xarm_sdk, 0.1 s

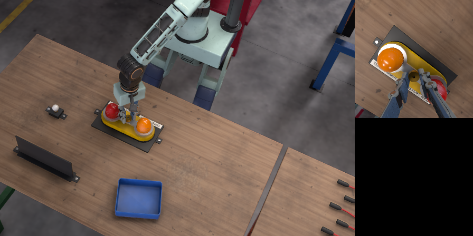R 502 -33 70, 0 -1 -100, 79 -62 0, 26. Camera 1472 436 1646, -55 -16 -82, -42 90 10
arm.set_servo_cartesian([501.9, -33.3, 69.9, 180.0, 0.3, 51.8])
arm.set_gripper_position(157)

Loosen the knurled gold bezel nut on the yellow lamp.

arm.set_servo_cartesian([501.9, -33.2, 69.8, 180.2, 0.3, 78.6])
arm.set_gripper_position(73)
